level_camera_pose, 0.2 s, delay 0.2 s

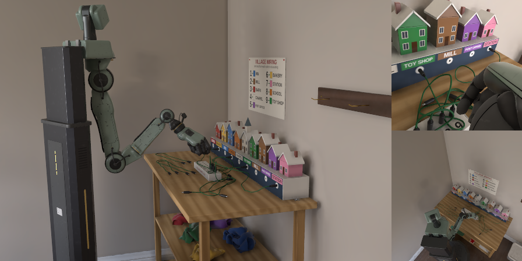R 24 490 2157, 28 90 33, 76 0 -65, 14, tips 22 33 129, 23 80 131, 8 52 89, -14 49 80. Base. Camera 613, 0 17 99, 100 2 0
R506623789528590533576500435014t500500500i500500500m500500500r500500500 B500500500

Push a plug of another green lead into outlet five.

R510625762541590516539499408014r500500499
